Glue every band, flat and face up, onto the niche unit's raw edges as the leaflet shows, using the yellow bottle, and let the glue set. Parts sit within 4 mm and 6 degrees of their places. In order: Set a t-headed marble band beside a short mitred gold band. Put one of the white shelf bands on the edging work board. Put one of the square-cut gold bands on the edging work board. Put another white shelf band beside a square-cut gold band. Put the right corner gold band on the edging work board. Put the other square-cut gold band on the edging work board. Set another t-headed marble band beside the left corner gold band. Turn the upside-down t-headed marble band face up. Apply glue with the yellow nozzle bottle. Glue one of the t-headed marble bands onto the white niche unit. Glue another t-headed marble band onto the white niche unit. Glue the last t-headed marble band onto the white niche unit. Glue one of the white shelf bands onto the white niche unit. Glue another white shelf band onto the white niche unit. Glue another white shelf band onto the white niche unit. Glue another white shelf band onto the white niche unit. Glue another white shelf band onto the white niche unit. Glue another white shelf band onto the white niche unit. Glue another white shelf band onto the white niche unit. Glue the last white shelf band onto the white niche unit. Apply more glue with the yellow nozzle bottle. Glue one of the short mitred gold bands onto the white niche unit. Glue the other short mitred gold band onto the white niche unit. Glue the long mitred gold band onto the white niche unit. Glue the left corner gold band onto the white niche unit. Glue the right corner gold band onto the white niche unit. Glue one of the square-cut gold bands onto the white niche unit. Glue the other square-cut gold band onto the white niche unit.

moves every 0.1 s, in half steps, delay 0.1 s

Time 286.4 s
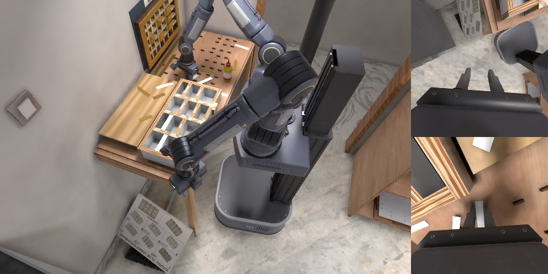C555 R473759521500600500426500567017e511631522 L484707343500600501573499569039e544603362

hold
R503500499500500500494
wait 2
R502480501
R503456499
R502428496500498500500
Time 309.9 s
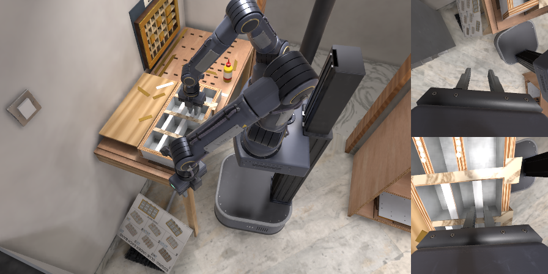C555 R482741451500600500593500463017e528619449 L484707343500600501573499569039e544603362

hold
hold
hold
hold
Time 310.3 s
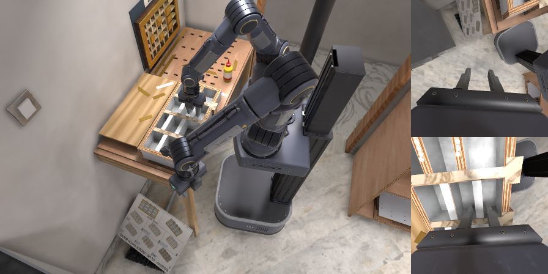C555 R482742451500600500593500463031e527619449 L484707342500600501573499569039e544603362

hold
hold
R495478511500504500500
R485460524500510500500
R469458545499520502500
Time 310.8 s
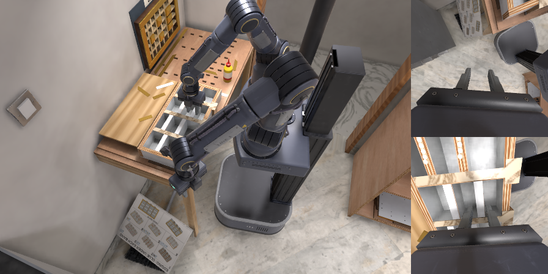C555 R481739452500600500592500461031e528618449 L484707342500600501573499569039e544603362

R452470566499530502500
R442484579500536500500
R440496580500538500500
R439500582500538500500
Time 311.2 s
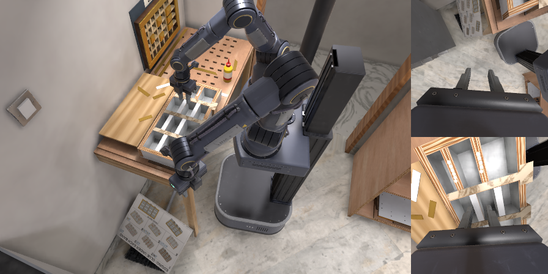C555 R471733466500600500582500442031e525617454 L484707343500600501573499569039e544603362

R438498584500538500500
R441500583500538500500
R441500583502538501500
R441500581501536503500
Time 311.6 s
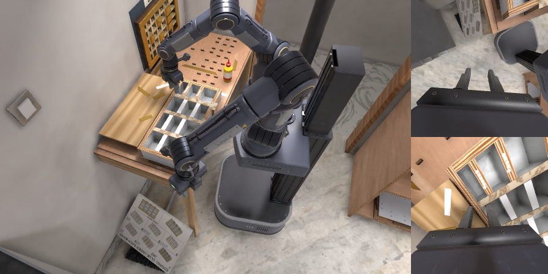C555 R458734483501600500562499422031e514623460 L484707343500600501573499569039e544603362

R443500577499534502500
R454500563500528500500
R464498550500522500500
R482498525501512503500
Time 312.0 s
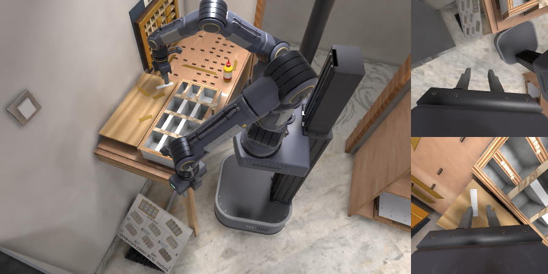C555 R445734499501600500542500409031e503631468 L484707343500600501573499569039e544603362

hold
R502498501500500500500
hold
R502500501
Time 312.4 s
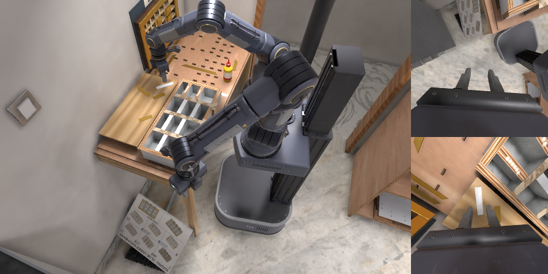C555 R445734500500600500540500408031e502632469 L484707342500600501573499569039e544603362

hold
hold
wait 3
R504522500
R504544500
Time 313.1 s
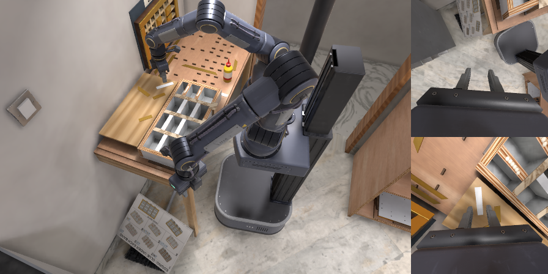C555 R445734500500600500540500408031e502633469 L484707343500600501573499569039e544603362

R504552502
R502540501
R502528501
R502516501
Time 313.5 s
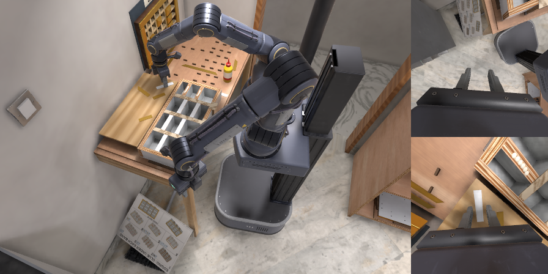C555 R445743500500600500540500408031e499636469 L484707343500600501573499569039e544603362

hold
hold
R502500501500502500482
hold
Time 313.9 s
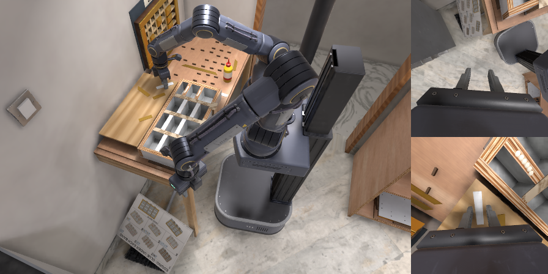C555 R445745500500600500540500408031e498637469 L484707343500600501573499569039e544603362

hold
hold
hold
hold
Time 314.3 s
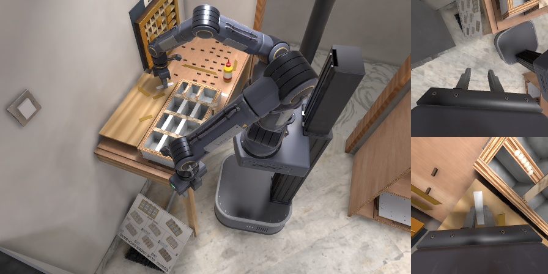C555 R445745500500600500539500408017e498638469 L484707343500600501573499569039e544603362

hold
R502500501499500502495
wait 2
R506480501500498500500
R512460499500494500500
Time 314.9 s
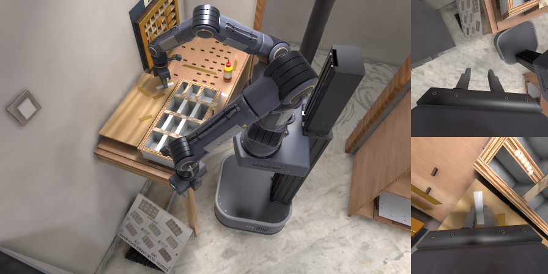C555 R445745500500600500539500408017e498637469 L484707343500600501573499569039e544603362

R520452494500482500500
R533456491500470500500
R541466488500462500500
R547476484500460500500
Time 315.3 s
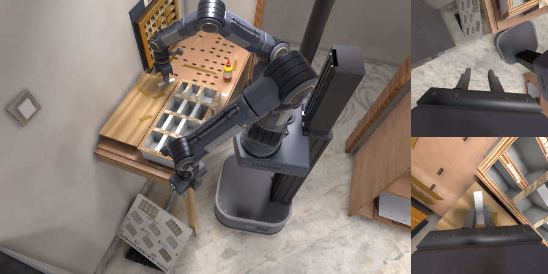C555 R450736498499600500553500415017e506628469 L484707343500600501573499569039e544603362

R552488482500460500500
R554494483500460500500
R553498484500462500500
R554500483500460500500
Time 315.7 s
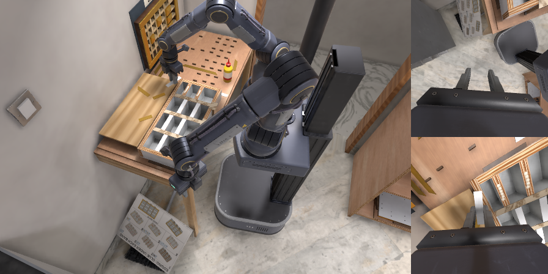C555 R459734495499600500573501432017e511622470 L484707343500600501573499569039e544603362

R554506483500460500500
R549510483500462500500
R541520488501472498500
R530526492500482500500
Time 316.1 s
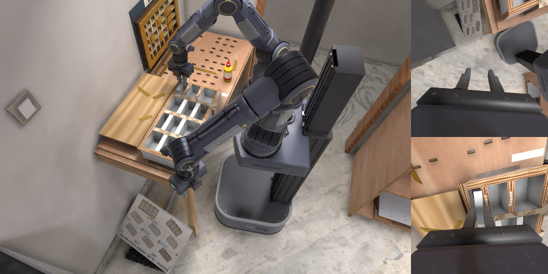C555 R471735490499600500591501458017e517616472 L484707343500600501573499569039e544603362

R519518497
R509506500
hold
hold
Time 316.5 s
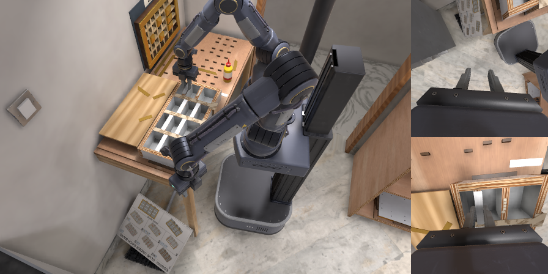C555 R473738489499600500593501463017e517616473 L484707343500600501573499569039e544603362

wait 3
R499500502
hold
hold
R504498502500498500500
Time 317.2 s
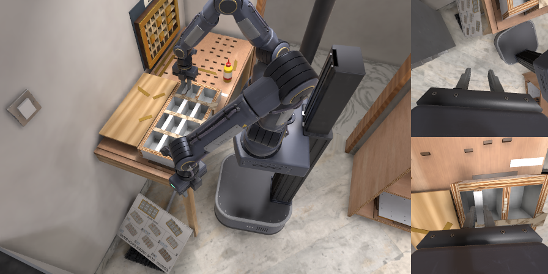C555 R473739489499600500593501463017e517617473 L484707343500600501573499569039e544603362

hold
R504502502
R502512501
R502516501
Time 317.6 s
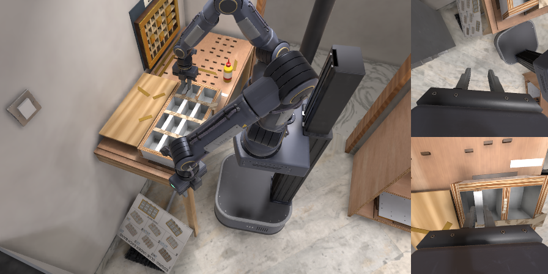C555 R473739490499600500593501464017e516617473 L484707343500600501573499569039e544603362

R502512501
R502506501500500500514
hold
hold
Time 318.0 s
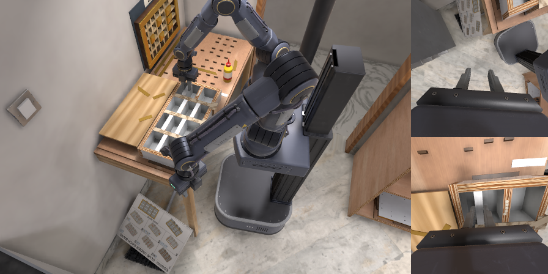C555 R473741489499600500593501464017e515618473 L484707343500600501573499569039e544603362

hold
hold
hold
hold
hold
